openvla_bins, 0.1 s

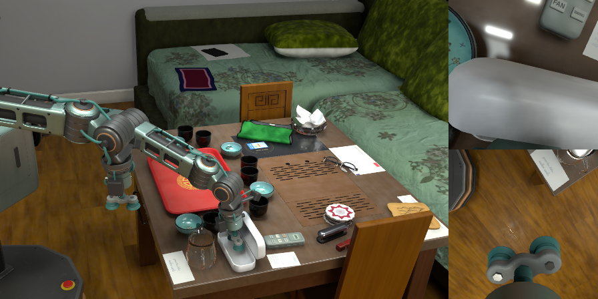R -235 131 1216, 0 86 51, 100 2 -4, 40. L 35 266 1503, 13 87 48, 33 42 -85, 40. Camera 967, 4 -88 -48

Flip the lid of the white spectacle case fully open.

128 128 128 128 128 128 255 126 114 119 135 133 117 255
